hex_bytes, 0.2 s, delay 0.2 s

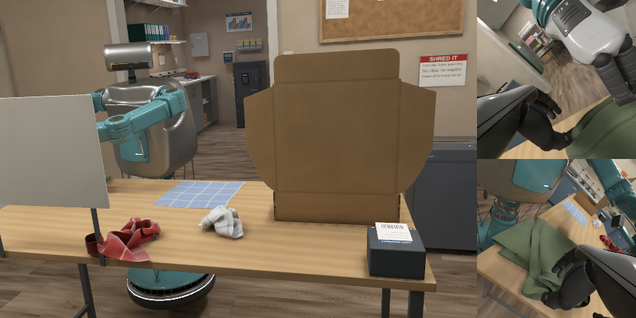R -864 458 1646, -10 99 3, 94 11 -33, 40, tips 15 19 124, 21 74 125, 4 75 125. L -871 458 1520, -11 99 1, 99 11 0, 40, tips 15 -19 125, 21 -74 125, 4 -74 126. Base. Camera 536, -2 27 96, 100 7 0

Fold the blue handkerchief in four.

81080A70A7788029329418008008008008008008008008007D890A70878A7E271F93A800800800800800800800800800800800800
